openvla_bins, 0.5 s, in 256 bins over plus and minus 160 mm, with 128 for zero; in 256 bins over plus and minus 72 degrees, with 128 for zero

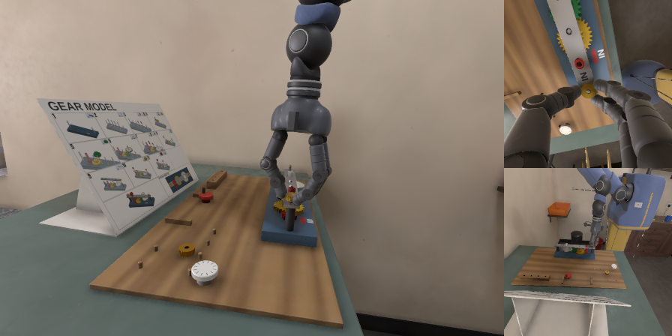R 80 45 489, -7 97 24, 88 17 -45, 17, tips 0 -22 177, 15 18 178, -15 17 178. Base. Camera 272, 6 -97 -24

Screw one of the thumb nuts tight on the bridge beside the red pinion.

128 128 128 122 217 150 4 128 128 128 128 128 128 128 128 128 128 128 128
